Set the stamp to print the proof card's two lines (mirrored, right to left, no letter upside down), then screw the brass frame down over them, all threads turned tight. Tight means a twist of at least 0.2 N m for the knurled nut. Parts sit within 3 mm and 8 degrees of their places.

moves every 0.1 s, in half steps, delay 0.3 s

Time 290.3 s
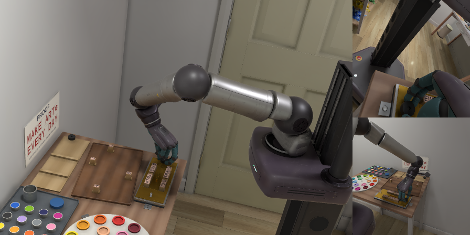C530 R525741593500600501580501441018t514531624i524564625m506563625r491541558l479539553e532639540

R503498502499646502500t504516495r500502499l500501499e508468542
R504500501499646502500
R504500501499646502500
R504498501499648502500
R504498501499648502500e523454483
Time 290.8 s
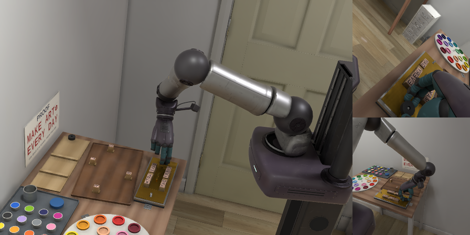C530 R525741593500600501492501400018t515531624i524565625m506563625r490543556l478541551e531634554

R503500500499646502500
R503500500500644500500
R503498500500644500500e536456427
R503498500500644500500
R501498498502646501500
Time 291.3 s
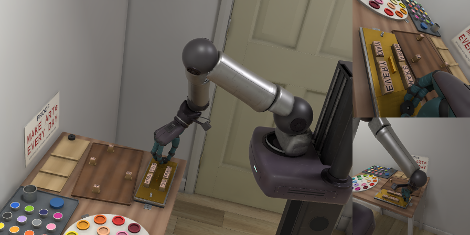C530 R525741593500600500411500455018t516531624i524565625m506562624r490543556l478541551e535625554

R501498498502646501500e554476380
R501498498502646501500
R501500498500646503500m500495498
R500500497499646502500
R500500497499644502500
